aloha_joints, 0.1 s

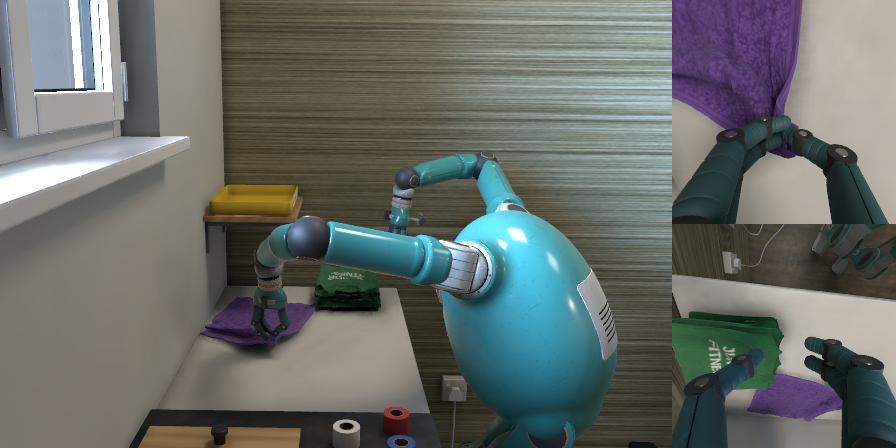R joints 139 87 -98 127 -71 75 117, 425 -199 193, 14 11 -98, -63 78 0, 45, tips 0 -31 146, 12 30 146, -12 30 147. L joints 120 75 -106 97 -72 56 -129, 558 243 53, 11 -19 -98, -98 -19 -7, 0, tips 0 5 143, 12 -1 143, -12 -8 145. Torso joints 403. Base. Camera -399 1566 702, 49 -85 -21, -86 -50 1
[2.089, 1.308, -1.850, 1.695, -1.250, 0.983, -2.252, 0.00, 0.000, 0.005, 0.143, 0.012, -0.001, 0.143, -0.012, -0.008, 0.145, 2.420, 1.513, -1.702, 2.209, -1.238, 1.301, 2.037, 0.36, 0.000, -0.031, 0.146, 0.012, 0.030, 0.146, -0.012, 0.030, 0.147, 0.403, 0.000, 0.000, 0.000]

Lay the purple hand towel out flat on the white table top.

[2.089, 1.308, -1.850, 1.696, -1.251, 0.984, -2.251, 0.00, 0.000, -0.010, 0.134, 0.012, 0.007, 0.139, -0.012, 0.006, 0.139, 2.419, 1.516, -1.702, 2.209, -1.239, 1.300, 2.035, 0.35, 0.000, -0.031, 0.146, 0.012, 0.030, 0.146, -0.012, 0.030, 0.147, 0.403, -0.007, -0.016, 0.104]
